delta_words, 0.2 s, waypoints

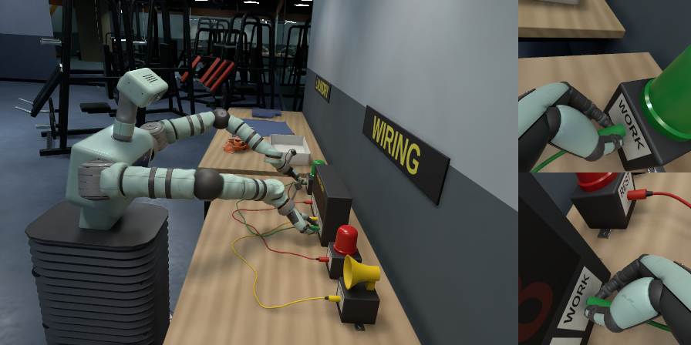R 231 610 1078, 80 47 38, 11 50 -86, 2, tips 16 29 104, 14 50 105, 5 38 53. L 240 610 1495, 76 56 -33, -9 -41 -91, 2, tips 14 -29 104, 13 -49 105, 6 -38 52. Base. Camera 652, 2 36 93, 100 -6 0

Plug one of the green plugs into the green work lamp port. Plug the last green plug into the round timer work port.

R left 2 away 1 tipaway 0 close 2t500499500i500501500m500500500 L near 1 tipaway 0 close 2t503484494i503517493m500500500
